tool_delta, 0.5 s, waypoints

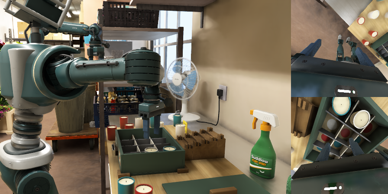R 26 292 913, 1 100 0, -56 0 -83, 60. L -271 75 1371, 0 100 0, 62 0 -79, 110. Base. Camera 407, 0 16 99, 100 -1 0

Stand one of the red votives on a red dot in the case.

R306447499500500500500 L500493500501500500500 B500500500
